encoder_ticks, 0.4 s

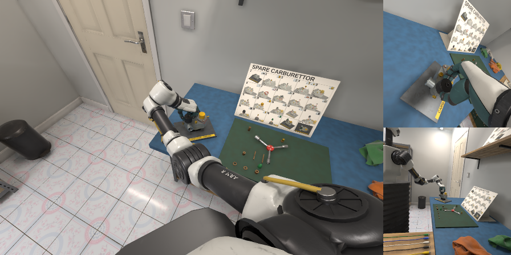R joints 46 -8 50 -45 -99 94, 580 -267 121, 1 -4 -100, -7 -100 4, 34, tips 14 22 124, 24 70 125, 6 70 125, -11 43 56, -22 42 51. Torso joints 395. Base. Head -26 49. Camera 69 -36 694, 58 -28 -76, -43 -90 0
2566,1956,2618,1531,918,3121,34,14,22,124,24,70,125,6,70,125,-11,43,56,-22,42,51,395,0,0,2048,1756,2603

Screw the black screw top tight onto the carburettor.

2651,1962,2466,1570,862,3290,38,13,19,124,24,73,125,6,73,125,-10,43,56,-22,42,52,395,0,0,2048,1757,2603
